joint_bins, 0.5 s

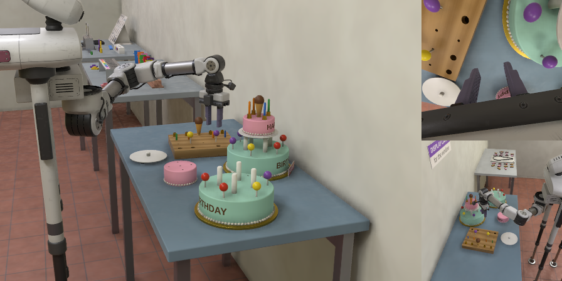R joints -63 102 78 100 75 99 107, 725 93 159, -1 -1 -100, 55 -83 0, 40. Torso joints 553. Base. Camera 147 -1759 709, 28 91 -30, 96 -29 0

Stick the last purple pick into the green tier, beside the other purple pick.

124 119 140 76 146 128 188 94 128 128 128 128
